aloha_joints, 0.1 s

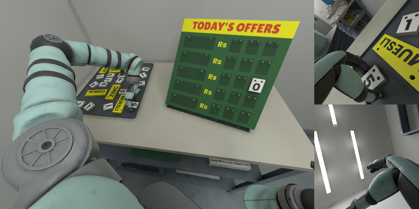R joints 10 11 -36 131 -134 -68 -128, 289 -112 315, 15 44 89, 5 -90 44, 81, tips 13 -10 103, 18 89 104, 3 90 105. L joints 91 90 -112 92 -86 105 -3, 358 449 16, 0 0 -100, 91 41 0, 47, tips 13 -10 104, 18 -69 106, 3 -69 105. Torso joints 214. Base. Head 39 42. Camera 140 54 483, 46 47 -75, 62 -78 -10
[1.597, 1.568, -1.948, 1.599, -1.507, 1.839, -0.052, 0.58, 0.013, -0.010, 0.104, 0.018, -0.069, 0.106, 0.003, -0.069, 0.105, 0.177, 0.195, -0.624, 2.294, -2.339, -1.191, -2.230, 1.00, 0.013, -0.010, 0.103, 0.018, 0.089, 0.104, 0.003, 0.090, 0.105, 0.214, 0.000, 0.000, 0.000, 0.680, 0.733]

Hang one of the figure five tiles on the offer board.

[1.545, 1.573, -1.883, 1.599, -1.532, 1.856, -0.050, 0.57, 0.013, -0.013, 0.104, 0.018, -0.067, 0.106, 0.003, -0.067, 0.105, 0.176, 0.195, -0.625, 2.292, -2.338, -1.193, -2.229, 1.00, 0.013, -0.010, 0.103, 0.018, 0.089, 0.104, 0.003, 0.090, 0.105, 0.214, 0.000, 0.000, 0.000, 0.679, 0.733]
